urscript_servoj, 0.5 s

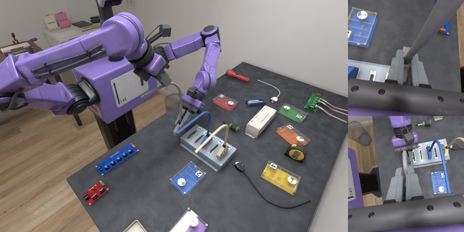R joints 150 43 68 99 127 90 -59, 407 -61 365, 4 57 -82, 100 -6 1, 8. L joints 122 49 62 121 128 44 -60, 413 12 122, -4 -74 -67, -100 5 0, 14. Torso joints 619. Base. Camera 768 -433 681, -49 56 -67, 76 65 -1
servoj([2.6195, 0.7513, 1.1933, 1.7294, 2.2195, 1.5658, -1.0362]) # right
rq_move(233) # right
servoj([2.1206, 0.8638, 1.0735, 2.1126, 2.2375, 0.7736, -1.0386]) # left
rq_move(217) # left
set_torso([0.619])
set_base([0.000, 0.000, 0.0000])

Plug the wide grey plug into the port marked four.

servoj([2.5563, 0.5827, 1.1622, 1.5415, 2.2235, 1.5763, -1.1000]) # right
rq_move(254) # right
servoj([2.0797, 0.8535, 1.0813, 1.9427, 2.2398, 0.9343, -1.2168]) # left
rq_move(255) # left
set_base([0.000, 0.000, -0.0001])
